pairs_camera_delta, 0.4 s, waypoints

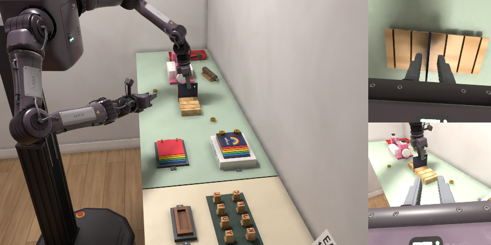R -140 -113 1500, 47 -29 83, 88 9 -47, 28. L 24 -200 1915, 18 84 52, 11 50 -86, 28. Base. Camera 913, -2 -86 -51

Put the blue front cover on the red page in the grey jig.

R: position x=+1 y=-1 z=+1 rotation rx=+0.3 ry=-0.3 rz=+0.4 | L: position x=+0 y=+0 z=+0 rotation rx=-0.2 ry=+0.2 rz=-0.5 grip=-28 | base forward=+0 left=+0 turn_left=+0.0
